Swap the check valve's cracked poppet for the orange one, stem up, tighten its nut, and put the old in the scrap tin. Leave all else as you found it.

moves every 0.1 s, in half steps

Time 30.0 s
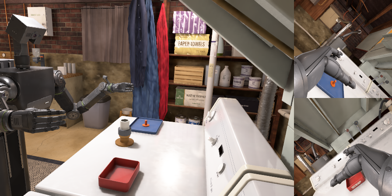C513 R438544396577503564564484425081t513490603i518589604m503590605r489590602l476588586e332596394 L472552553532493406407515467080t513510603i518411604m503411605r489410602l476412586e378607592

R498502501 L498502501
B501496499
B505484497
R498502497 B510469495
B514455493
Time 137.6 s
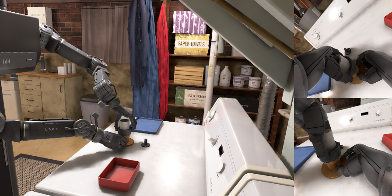C513 R479598459535562570590498457011t519522603i517556603m505536561r492534554l482533549e380558402 L483584465500600500400500504056t513496605i518427605m503428605r489428602l477427592e436524536

L501506502501590502500t500494500i500504500m500502500r500505500l500504500
L501506502500620500500t501479498i500512499m500506499e506438555
L499506503498630501500t501466494i500520498m500510498
L502504503498624501500t502465493i500521497m501511498
L502504503497612502500t502468493i499522497m501513498r500502500l500502500
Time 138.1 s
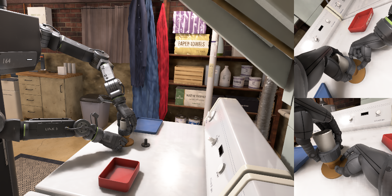C513 R479598459535563570590498457011t519522603i517556603m505536561r492534554l482533549e380558402 L482584465500600501433499574052t512492605i518428605m503428605r489433602l477431592e437514544

L505504504498602501500t503473495i499518498m501512498r500503500l500503500
L508504505498596501500t503478497i499516499m501510499
L508504502497594499500t503483498i500514499m501508499e506520475
L507504503498604501500t500490500i500510500m501506500
L504504502497622502500t497494500i500508500m501505500
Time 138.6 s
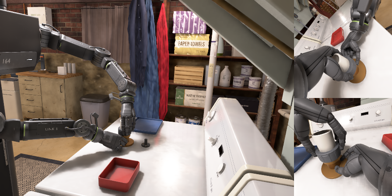C513 R479598459535562570590498457011t519522603i517556603m505536561r492534554l482533549e380558402 L482584465501600502496498600053t515493605i518427605m503428605r489435602l477434592e441510540

L504504502497626502500t498496500i500505500m500503500
L503504501497612502500t500499500i500501500m500501500r500499500
L503502501497582502500t501500500i500499500m500499500l500499500
L503502501499542503500t500501500i500499500r500498500l500498500
L503504501501498502500t499501500i500498500m500498500r500497500l500497500
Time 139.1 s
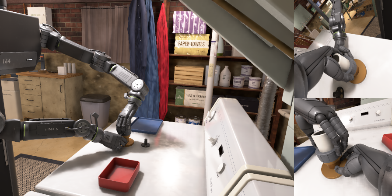C513 R479598459535562570590498457011t519522603i517555603m505536561r492534554l482533549e380558402 L482584465500600499554500584057t516495605i518425605m503426605r489433602l477432592e443515525

L501506502501452502500t499502500i500498500m500497500r500496500l500496500
L502506503502414499500t498506500i500495500m500495500r500490500l500493500e483486586
L502506503502382499500t498505500i500497500r500489500l500491499
L504504502500370500500t498503500
L500502500496374500500t499500500l500496498
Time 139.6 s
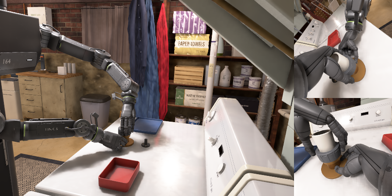C513 R479598459535562570590498457011t519522603i517555603m505536561r492534554l482533549e380558402 L483585466501600503492497600067t513501605i518421605m503421605r489421602l477422591e441513538

L498500497493388500500e489468550
L497502495493392500500e476514537
L498502494496384500500
L505502497497368499500
L512500500498356497500
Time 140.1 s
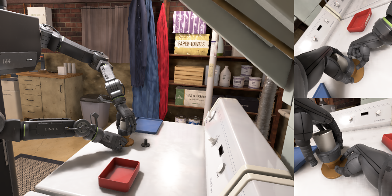C513 R479598459535563570590498457011t519522603i517556603m505536561r492534554l482533549e380558402 L481585465498600501422497562066t513500605i518421605m503421605r489421602l477423591e436516544

L513500501498358494500t499497500i500505500m500504500r500505500l500504501e486566452
L510500501498378494500t499492500m500505500e498548444
L507502500500408496500i500505500r500505500
L504504502501446497500t500498500i500504500m500505500r500505500l499499499
L504504502t501499500i499502500m500501500r500506500l499500499
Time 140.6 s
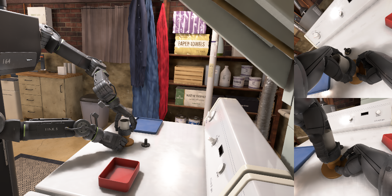C513 R479598459535562570590498457011t519522603i517556603m505536561r492534554l482533549e380558402 L483584465501600499400501498056t511496605i518427605m503427606r489428602l478430593e434526536

Lt502483499i499509500m500504499l499500499
Lt503468495i499516499m500507499l499499499
Lt504463492i499519498m500509498l499498498
L504506502501500502500t503466493l499497498
L506506501501504502500i500520497m500511498r500503500l500501498
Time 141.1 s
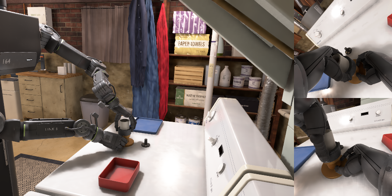C513 R479598459535562570590498457011t519522603i517556603m505536561r492534554l482533549e380558402 L482584465501600500400501496052t511492605i518428605m503428605r489431602l477431592e434527535

L507506503501512502500t503472495i500518498m501510499
L507506503501536502500t502476496i500515498m501509499
L504506502501568502500t502480497i499512499m501507499
L504506502501602502500t501483498i499511499m500505499e503450557
L501506502499626503500t500485499i499509500m500505500
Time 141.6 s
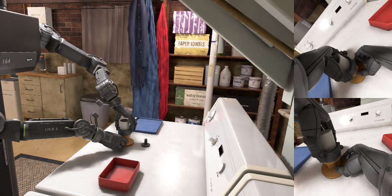C513 R479598459535562570590498457011t519522603i517556603m505536561r492534554l482533549e380558402 L482584465500600501406499535053t513494605i518428605m503428605r489434602l477433591e434523540

L501506502498630501500t500487499i500508500m500504500
L502506503497622502500t499489499
L502506503497612502500r501502500
L505506504498604501500t500488500i500510500
L508506505498600501500
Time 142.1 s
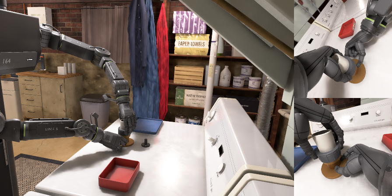C513 R479598459535562570590498457011t519522603i517555603m505536561r492534554l482533549e380558402 L482585465500600501455499589053t511493604i518427605m503427605r489434602l477433591e439510543

L507506503498600501500t501487500m501506500r500502500
L505506504498614501500t500483498i500512499m501507499r500502500e514524447
L504506502497628502500t499483498
L503506501497622502500t499494500i500505500m500503500r500501500
L503504501497602502500t500501500i499500500m499500500r500499500
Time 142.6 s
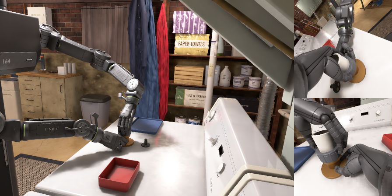C513 R479598459535562570590498457011t519522603i517556603m505536561r492534554l482533549e380558402 L482585465501600501531499595053t513493605i518427605m503427605r489434602l477433591e442514532

Lt500502500i500499500m500499500l500498500
L503504501498522501500t500502500i500498500m500498500r500498500l500497500
L503504501501474502500t499502500i500498500m500497500r500497500l500497500
L503504501501434502500t499505500i500496500m500496500r500494500l500495500e487488565
L504506502500396500500t500504500r500489500l500491499
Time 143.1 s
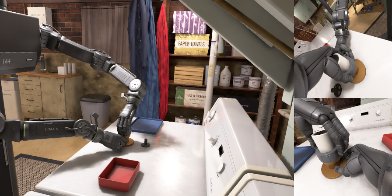C513 R479598459535562570590498457011t519522603i517555603m505536561r492534554l482533549e380558402 L482585465500600501536499593063t512498605i518423605m503423605r489429602l477427592e443515528

L504506502500372500500l500492498
L503504501497372499500e490448577
L499500498496384500500e499448550
L497500495494396499500l500500501e488482541
L497502495496392500500l500501501e471536533
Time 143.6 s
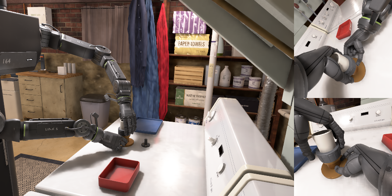C513 R479598459535562570590498457011t519522603i517555603m505536561r492534554l482533549e380558402 L482585465499600502457498590065t513500605i518421605m503422605r489421602l477420590e441508542

L501502494497378499500l499500500
L509502499498362497500l500499500
L513500501498352494500i500502500m501501500r500501500l500501501e476576466
L513500501498364494500t500496500i500506500m501505500r500505500l500505501e491556449
L508500502498388494500i500506500m500505500l500505501e501538445
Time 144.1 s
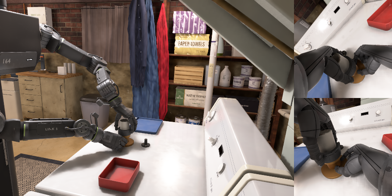C513 R479598459535562570590498457011t519522603i517556603m505536561r492534554l482533549e380558402 L482585465499600500402499521060t513498605i518425605m504425605r489424602l477426592e435522540

L506504501500426496500t500496500i500506500m500505500r500505500l500503500
L504504502502460499500t500496500m500504500r500504500
L504506502i500501500l499498499
Lt500492500i499506500r500505500l499501499
L504506502500498500500t501477498i499513499m500506499r500505500l499502499
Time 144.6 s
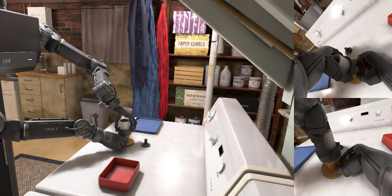C513 R479598459535562570590498457011t519522603i517555603m505536561r492534554l482533549e380558402 L483584465500600500400500496054t512495605i518428605m504428605r489431602l478432593e435525535

Lt503464493i499521498m500510499
hold
Lt503468493i499520497m500511498r500503500l500501499
L504506502501502502500t503466492i499522496m500512497
L504506502501508502500t503463491i499523496m500513498l500501500
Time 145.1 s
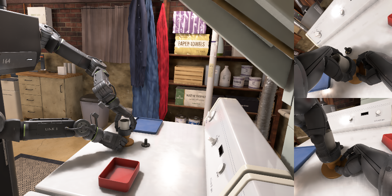C513 R479598459535562570590498457011t519522603i517556603m505536561r492534554l482533549e380558402 L482584465500600500400500497052t513493605i518429605m503429605r489434602l477434592e435526535

L504504502501518502500r500505499
L502504503500534500500
L504506502498550501500
L502506503498560501500t500462490
L502506503498564501500
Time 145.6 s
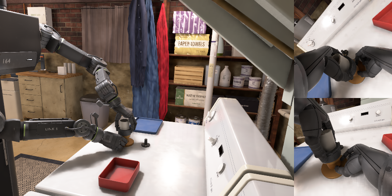C513 R479598459535562570590498457011t519522603i517556603m505536561r492534554l482533549e380558402 L482584465500600500403500524051t515493605i518429605m503429605r489436602l477434592e435523539

L501506502500564500500e504466533
L503506501500564500500
L504506502500564500500
L504506502498564501500t499463490m501512497r501504500
L504504502498556501500
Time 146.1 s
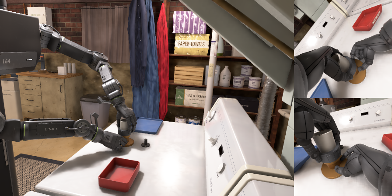C513 R479598459535562570590498457011t519522603i517556603m505536561r492534554l482533549e380558402 L482585465501600500423500564051t514493605i518429605m503429605r489435602l477434592e436517544

L502506503499548503500
L502506503501542502500
L504506502501540502500
L504504502500540500500e519462493
L504504502500540500500t498463491r501504499
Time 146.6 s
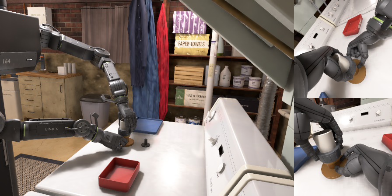C513 R479598459535562570590498457011t519522603i517555603m505536561r492534554l482533549e380558402 L482585465500600500445500584051t514493605i518429605m503429605r489435602l477434592e438511544

L504506502500540500500
L504506502501540502500
L504504502501540502500
L504504502501540502500
L502504503500540500500
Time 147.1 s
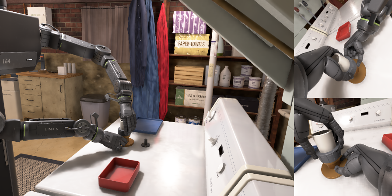C513 R479598459535562570590498457011t519522603i517555603m505536561r492534554l482533549e380558402 L482585465500600501469499595051t517493605i517428605m502429605r489436602l477434592e441508542

L501504502498538501500t494463490i500524496r501502500
L504504502500500500500
L503504501
Lt491464490m502512498
hold
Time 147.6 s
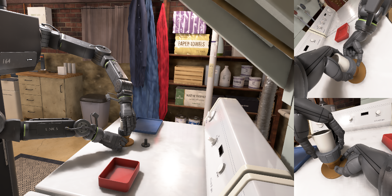C513 R480598459535563570590498457012t519521603i517555603m505536561r492534554l482533549e380558402 L482585465500600500471500596051t515493605i517428605m503429605r490435602l477434592e441508542

Lr500505499
Lt496465491i500523496r500504499
Lt496483498i500511499m501506499r500502500
L504502502t499500500i499500500m499500500r500499500
Lt500501500i500499500m500499500l500499500
L504500502t500501500i500498500m500498500r500498500l500498500
Lt499501500i500498500m500498500r501497500l500497500
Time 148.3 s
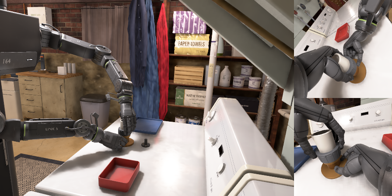C513 R480598459535563570590498457012t519521603i517554603m505536561r492534554l482533549e380558402 L482584465500600501471499596057t515495605i517426605m503426605r489434602l477432592e441508542

Ri497506503 L503500501t499503500i500497500m500497500r501496500l500496500
R496516498t493496501r500499501 L503500501t499509499i500492500m500492500r500487500l500491499
R493492493i497507503m500500501l500500501 L504500500t499512499i500488499m501487500r500486500l500488497
R488466470495502508500t494494501i497510502 L504486500r500487499l500489496
R485442434493504507500t495497500i497507501 L502460499t499504500i500496500m500495500r500492499l500492496
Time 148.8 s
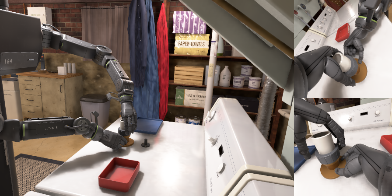C513 R479596457534565568590500456019t514517605i514561605m505536562r492533555l482533550e379558400 L484583466500600500471500596080t514507604i517413604m503413605r490417602l477419589e441507542

R502432413490506506500t497501500i498500500 L497428502498498501500i500501501m500501500
R536442411488506507500t499502500i499499500e540470432 L492406505496496505500i500502501m500501500r500498500
R579466441490506506500t500504500i500495500e580462473 L493410516491490513500
R611488482t501510498i501491498m500500499e607456516 L499436532487484520500
R612506517t500502500i500498500m500500501e604458548 L502464544482478528500
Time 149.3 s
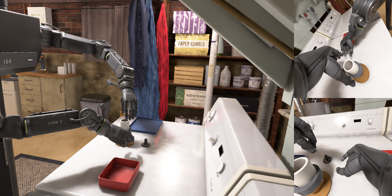C513 R491587445533570563588501453009t513524604i513555604m505536562r492533555l482533550e387554390 L483567468494600495465502594080t513507604i517414605m503414605r490414602l478418589e439500549

R593512538t500506499i500494499m500501500e587462563 L501480551479474530500
R558510536497500499500t501515495i502485495m500500498r500501498l500500498e560472554 L498486553477472531500
R528506525t500504499i500496499m500500499r499500500l500499500e535482537 L494488551477472531500m500501500
R509502511t499494502i499507502m500500501e516492518 L493490549477474531500
Rl500500501e508496509 L495492548477474531500
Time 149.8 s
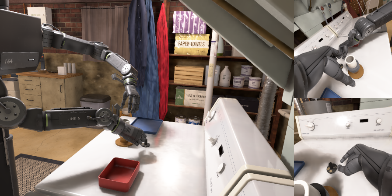C513 R501589450533571562588500453002t513529603i514550604m505537561r491533555l482533549e399549399 L482564478477595479449507586080t513507604i517414605m503415605r490414602l478417589e433502558

Rm500500501r500500501 L498494549477474531500l499498499
L499494550477472531500t500499500i500501500r500501500
L499494550478472533500
L496492550478472533500
L496492550477472531500
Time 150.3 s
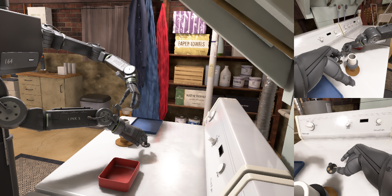C513 R501589450533571562588500453012t512522605i513557605m505537562r491533555l482533550e399549400 L482561488462582457431506572078t513506604i517416605m503415605r490415602l477417588e427504564

L495492548477474531500
L495494548477474531500
L494494546479476530500
L495496536483480522500
L497498521490488514500
